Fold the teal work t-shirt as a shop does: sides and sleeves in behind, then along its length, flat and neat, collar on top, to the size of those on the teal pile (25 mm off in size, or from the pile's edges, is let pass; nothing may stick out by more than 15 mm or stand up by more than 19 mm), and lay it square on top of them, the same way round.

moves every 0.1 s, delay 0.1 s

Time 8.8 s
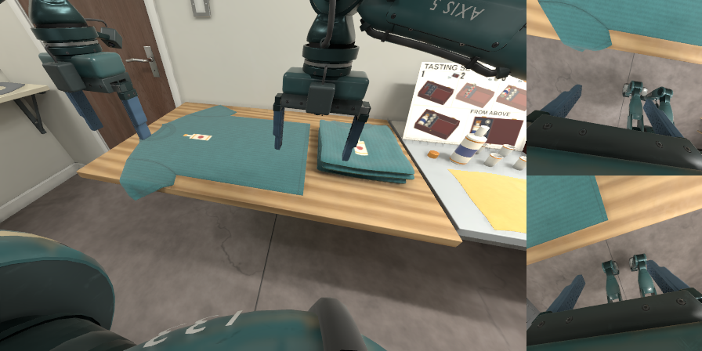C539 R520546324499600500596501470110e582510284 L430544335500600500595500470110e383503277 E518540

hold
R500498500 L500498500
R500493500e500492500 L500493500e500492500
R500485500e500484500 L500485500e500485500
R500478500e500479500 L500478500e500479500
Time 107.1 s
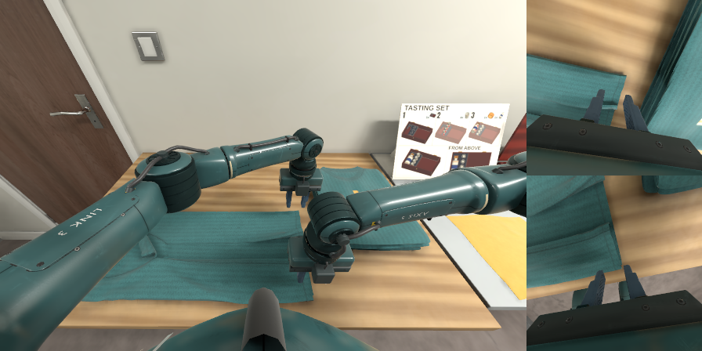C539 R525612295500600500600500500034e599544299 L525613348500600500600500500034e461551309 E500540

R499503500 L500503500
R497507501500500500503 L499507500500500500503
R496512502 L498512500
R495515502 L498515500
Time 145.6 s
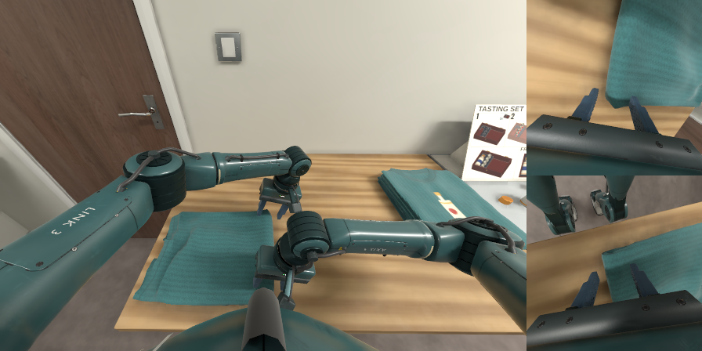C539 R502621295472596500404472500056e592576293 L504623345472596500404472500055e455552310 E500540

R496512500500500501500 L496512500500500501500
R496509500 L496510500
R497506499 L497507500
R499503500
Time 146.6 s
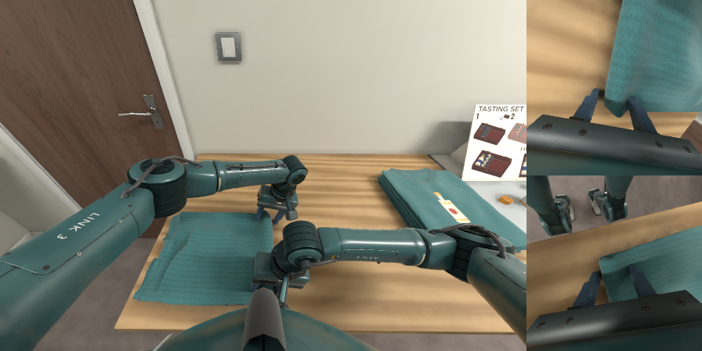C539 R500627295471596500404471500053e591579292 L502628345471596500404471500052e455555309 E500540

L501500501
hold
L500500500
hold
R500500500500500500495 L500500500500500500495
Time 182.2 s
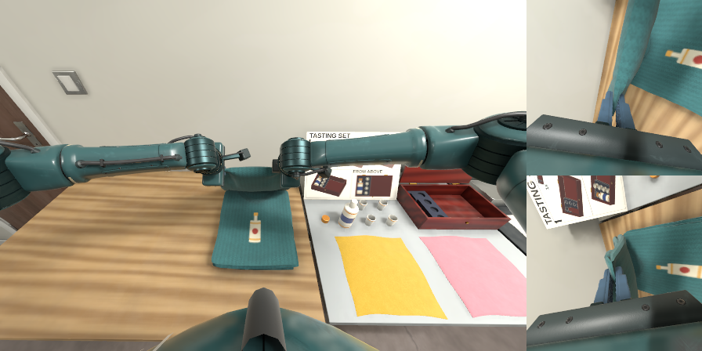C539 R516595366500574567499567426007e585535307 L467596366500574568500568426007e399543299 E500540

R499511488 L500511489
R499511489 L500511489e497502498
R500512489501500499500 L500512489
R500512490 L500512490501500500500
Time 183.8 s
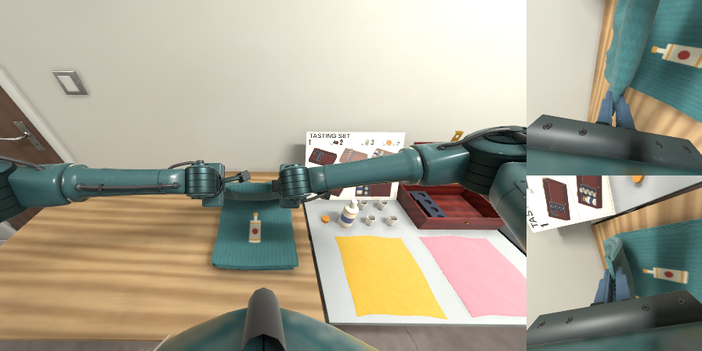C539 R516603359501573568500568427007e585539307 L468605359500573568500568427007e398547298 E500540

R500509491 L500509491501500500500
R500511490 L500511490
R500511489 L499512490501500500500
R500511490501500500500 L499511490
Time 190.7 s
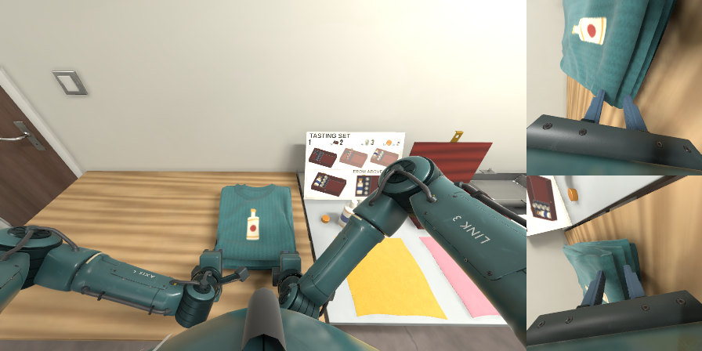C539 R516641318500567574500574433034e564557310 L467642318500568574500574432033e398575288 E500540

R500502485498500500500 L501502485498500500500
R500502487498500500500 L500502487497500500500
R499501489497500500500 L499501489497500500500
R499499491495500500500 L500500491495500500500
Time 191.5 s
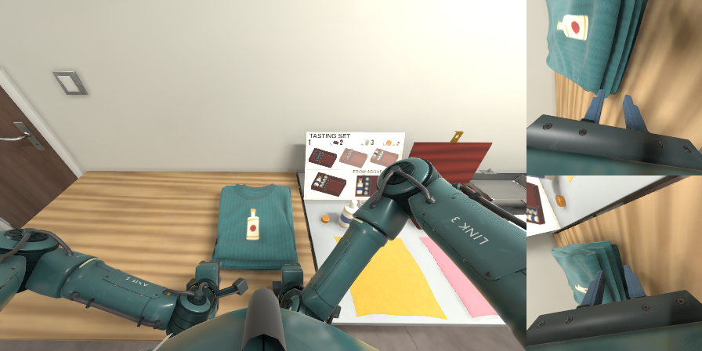C539 R516640308500577564500564423034e565554310 L467641309501577564500564423033e397574287 E500540

R500485494492500500500 L500485493492500500500
R500483495492500500500 L500483494492500500500
R500483496492500500500 L500483496492500501500
R500485497494500500500 L500485497494500501500
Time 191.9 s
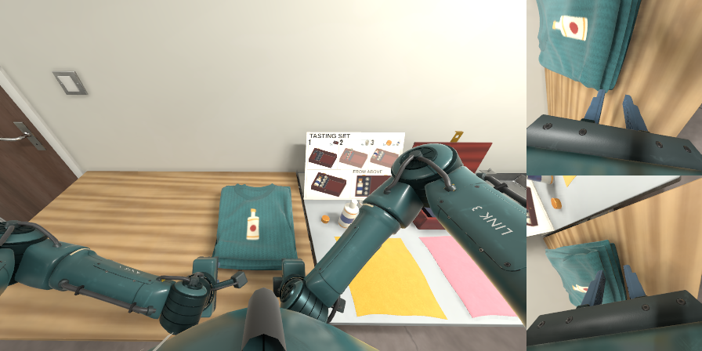C539 R516633306500584555500555416034e570547311 L467634306501584555500555416033e395569288 E500540

R500489498496500500500 L500489499496500500500e499489505
R499494499 L500495499e499493503
R500498500499501500500 L500498500499500500500
L500500500
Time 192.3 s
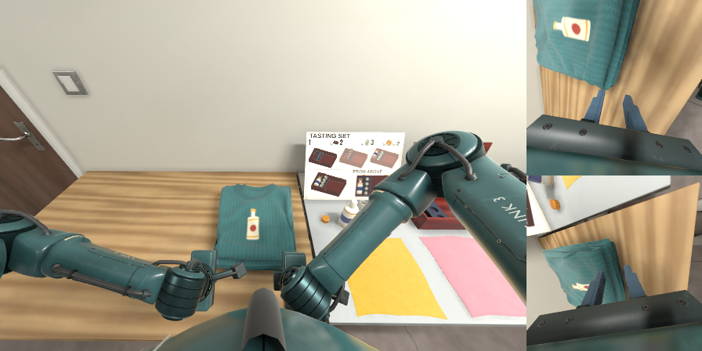C539 R515629305500586550500550414034e571544311 L467631305500586550500550414033e394566289 E500540

R500501501500500500500
hold
R500500500
R500499500499497499500 L500500501499497499500
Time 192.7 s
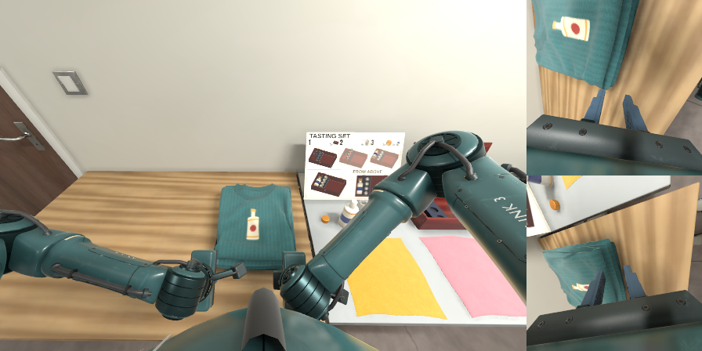C539 R515629305500587550500550413034e571544311 L467631305500587550500550413033e394566289 E500540

R500499501499494497503 L500499502499494497504
R500499503498490495500 L500498502498490495500
R500498504497487494500 L500498503497487493503
R500498505496486493500 L501498504496485493500
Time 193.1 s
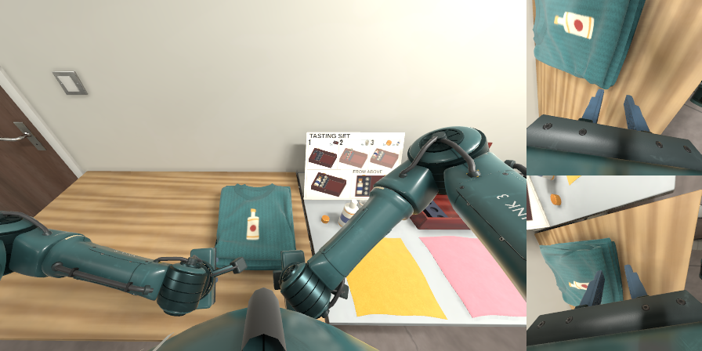C539 R515629306500587549509548413037e571541311 L467630306500587548509548413037e394567289 E500540

R500499504496485493503e496482500 L501498505496485493500
R500499505496485493500 L501499505497485493500
R500499505496485493500 L500500505497485493503
R500499506496485493500e503490499 L500499505497486493500
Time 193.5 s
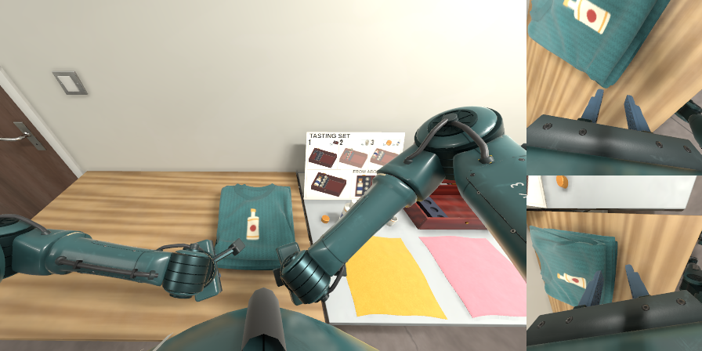C539 R515628308499590544533542415040e570534311 L467629308499590543533541415038e394568288 E500540

R500499506496485494503e508497498 L501499506497486493500
R500499506497485494500e510502498 L501500506497485493500
R500500506497485493500e508502499 L501500506496485493504
R500501507496485493500e504499499 L501500507496485493500
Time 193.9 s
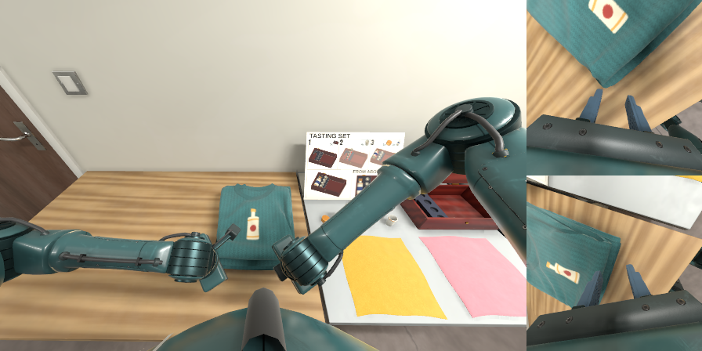C539 R515628311498592539554533423043e572532310 L468629310499592538555533423041e393570287 E500540

R500500507496485493504e503498499 L501500507497485493500
R500500508496485494500e503497499 L501501507497485494500
R499501508496485496500e505498499 L501501507496485496503
R499502508496484496500e509505498 L502501508496485496500
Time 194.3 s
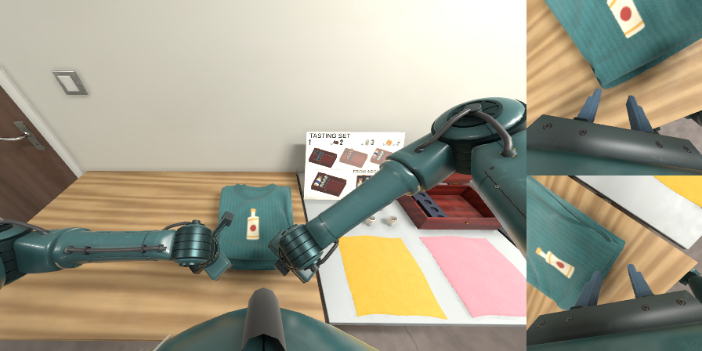C539 R515628314500595533575522438047e574531310 L468630314500595532575521438048e394571287 E500540

R499503508496484496503e510509498 L503502509496484496500
R498503508496484496500 L503503509496484496500
R498502509496484496500 L503502509496484496503
R498504510496484496500 L503503509496485496500
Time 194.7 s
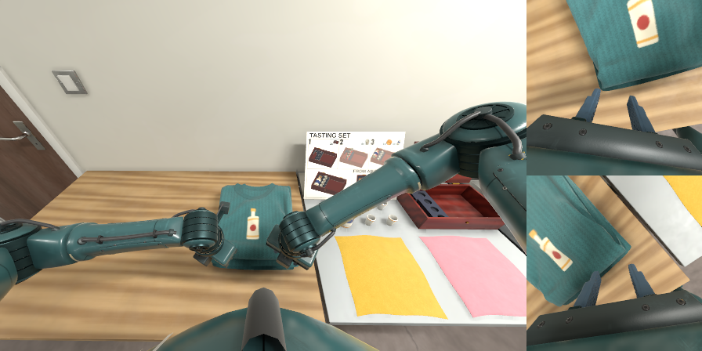C539 R515628317498596527587515454050e577532309 L469630317498596527588514454048e396573288 E500540

R498504511496485497503e498501501 L504504510496485496500e507502504
R498504511495485497500e497502501 L504504511496484496500
R498505510495484496500e496501501 L505504511496484496503
R497505511496484496500 L505505511496484496500
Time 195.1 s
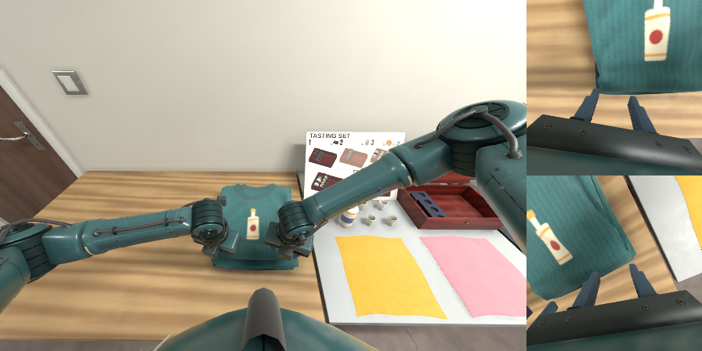C539 R514631322498598520597506477053e574532310 L471632322499598519597506478054e400575289 E500540

R497505511496484496500 L504505511496485496500
R498503509497487497500 L504503509498488497500
R499503506498491498503 L503503505498492498500
R499502503499496499500 L502502503499496499500
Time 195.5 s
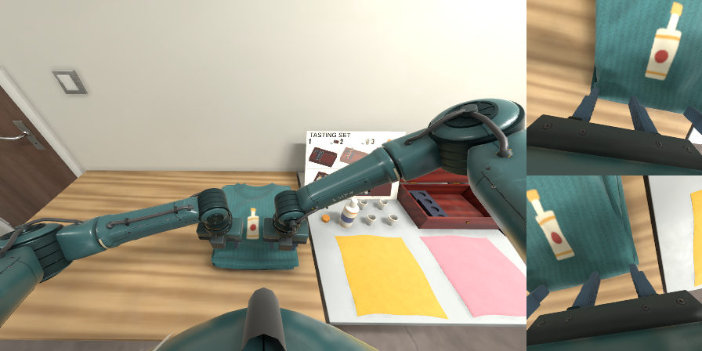C539 R513631326500599515600501496053e572532310 L472633326500599515600501496054e403576290 E500540

hold
hold
hold
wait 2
R500502500 L500502500
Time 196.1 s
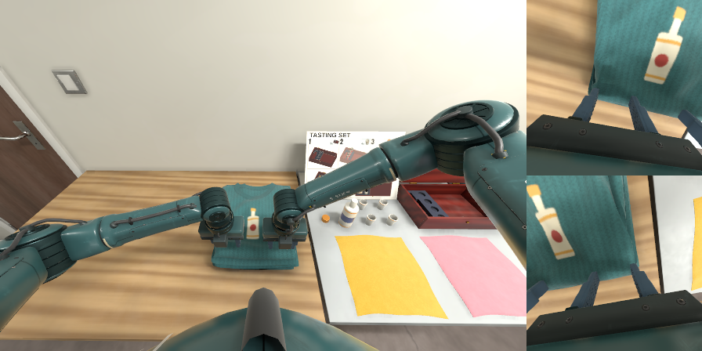C539 R512632327500599514600500499056e572532310 L473634327500599514600500500054e403577290 E500540

R500505500e504507500 L500505500
R500509499e505514500 L500509500
R501511499e504516500 L500511499
R500513499e500513501 L500512499
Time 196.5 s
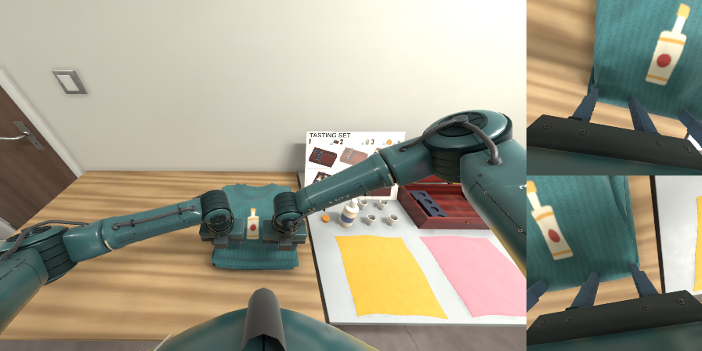C539 R513636326500599514600500499056e573537310 L473637326500599514600500500054e404578290 E500540

R500512500 L500512499
R500513499500500500497 L500513499
R500512499500500500509 L500513499
R500510499 L500510499
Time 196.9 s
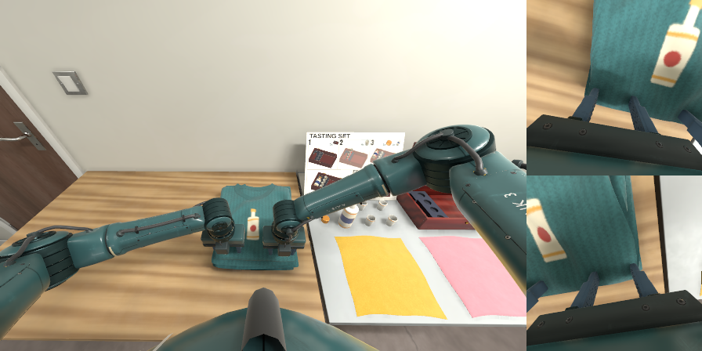C539 R513641326500599514600500499054e572542311 L473643326500599514600500500054e404580289 E500540

R500508499 L500508499
hold
L500505499
hold
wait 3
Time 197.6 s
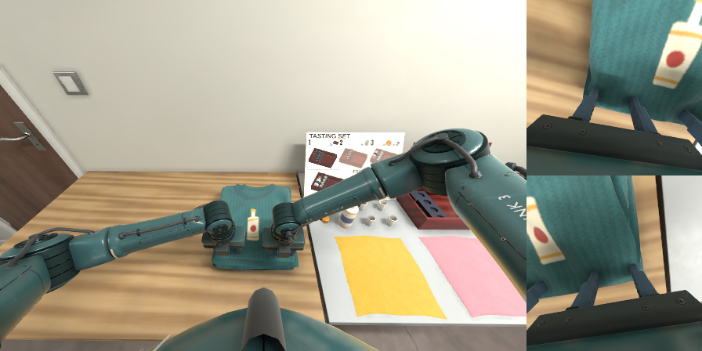C539 R512642327500599515600500499055e572543311 L473644327500599514600500500054e404581289 E500540

R500494500500499500500 L500495500500500500503
R500484502501499500503 L500485502501500500504
R500478503502500500500 L500477504502500500500
R500477503502500500500 L500476503503500500500
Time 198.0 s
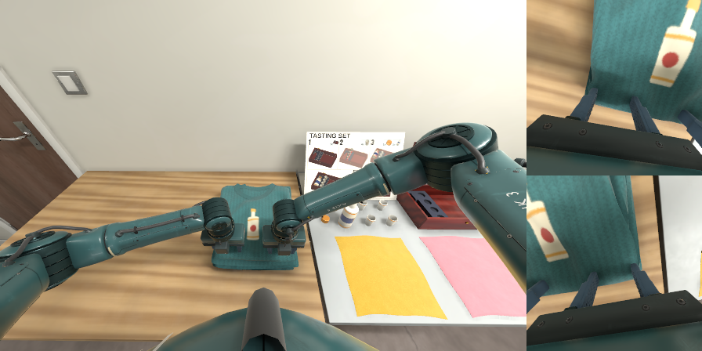C539 R513638327500599516600500500058e572540310 L473640327500599515600500499058e404580289 E500540

R500485502 L499485502
L500495501
hold
L500500500
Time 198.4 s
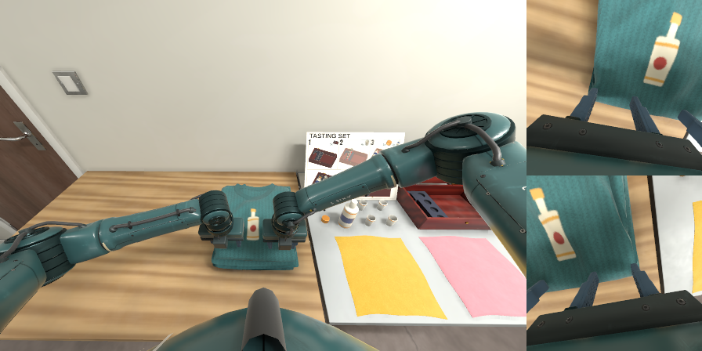C539 R512633327500599517600500500058e574536310 L473634327500598517600500500058e403578290 E500540

R500500502501500500503 L500500502
R500499513 L500499513
R501499525500500500503 L500498525500500500504
R501499531 L499498531e509492511
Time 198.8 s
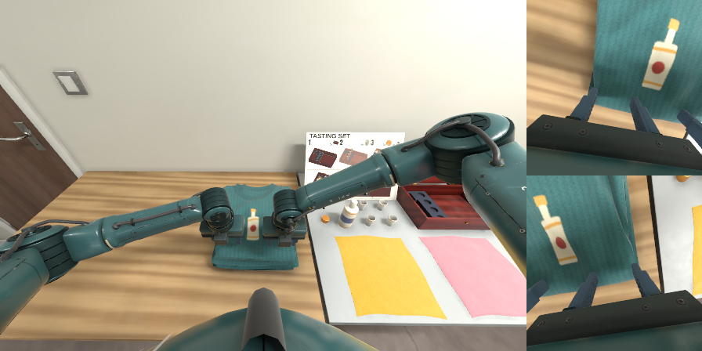C539 R513633331500598518600500500063e574536310 L473634331500598518600500500058e404577290 E500540

R500499530 L499498530
R500499519 L499499518
L500500506
hold
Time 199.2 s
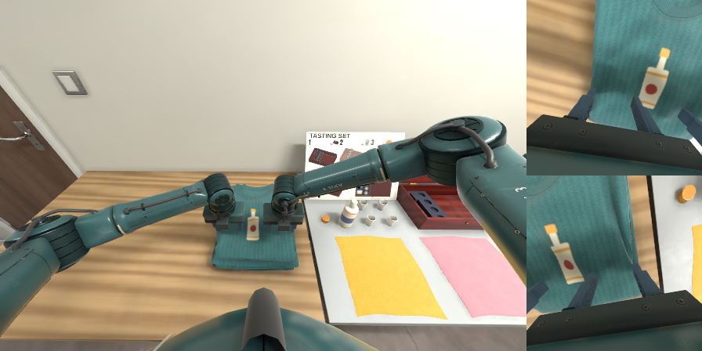C539 R513632341500599517600500500063e572538310 L472634341500599517600500500062e407575294 E500540

hold
R500500500 L500500500
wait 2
R500502500 L500502500
R500505501 L500505501
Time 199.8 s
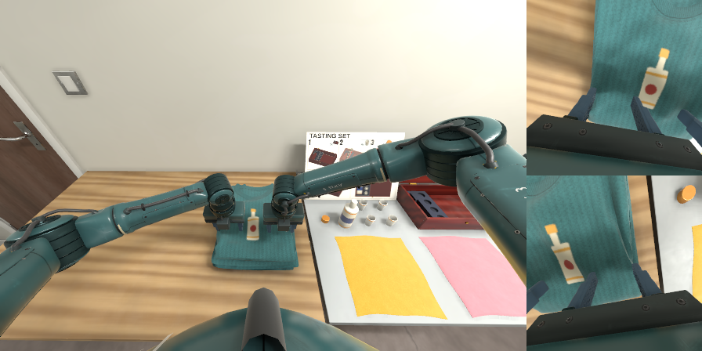C539 R513632341500598517600500500063e572538311 L472634341500598518600500500062e407575294 E500540

R500510501 L500510501
R500512502 L500512502
R500513502 L500513502
R500513502 L500513502
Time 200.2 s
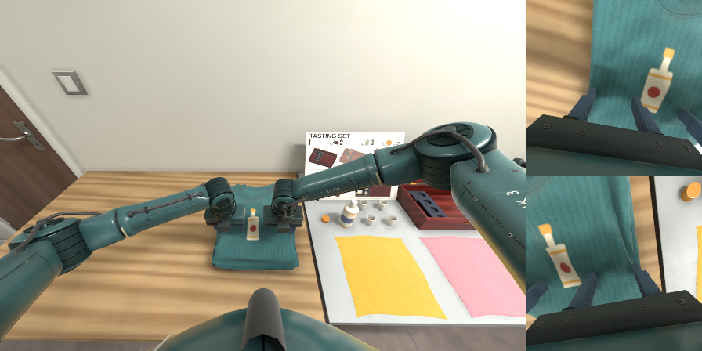C539 R513637342500599517600500500063e571541311 L472638342500598517600500499062e408577293 E500540

R500513502 L500514502
R500513501 L500513502
R500511501 L500510501
R500507501 L500507501
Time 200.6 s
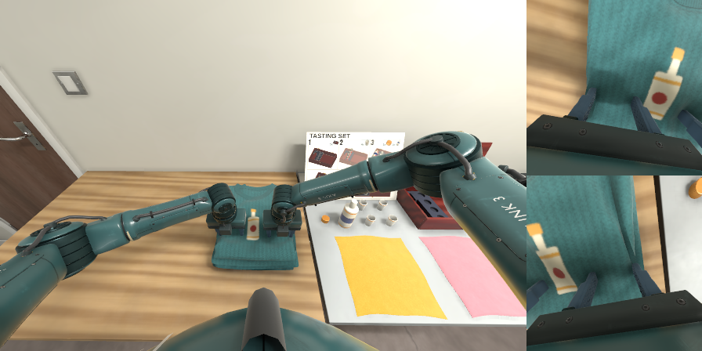C539 R513642342500598517600500500062e570545311 L472644342500598518600500499062e409579293 E500540

R500505500
hold
hold
R500494502501500500500 L499494501
R501484503e503485500 L499483502501500500503
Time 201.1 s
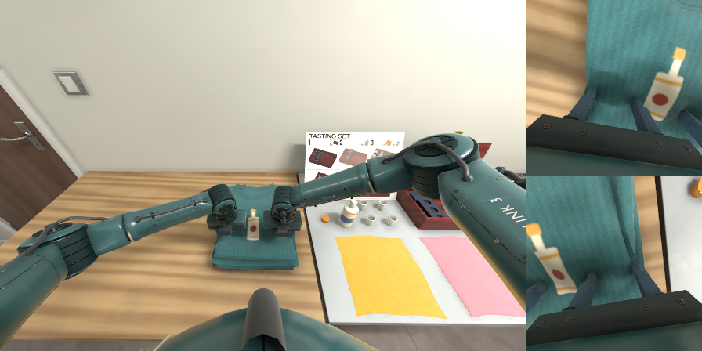C539 R513642343500598518600500500062e570545311 L472644343500598518600500499062e410579293 E500540

R501477503502500500500 L499476503503500500500
R500475502503501500500 L499476502
R500484501 L499485501501500500500
hold
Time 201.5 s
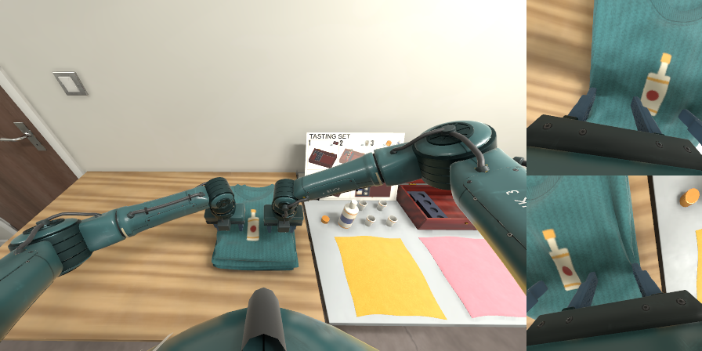C539 R513633343500598521600500499063e572538311 L472635343500598520600500499062e408576294 E500540

hold
hold
hold
hold
R500500513500500500504 L499499513
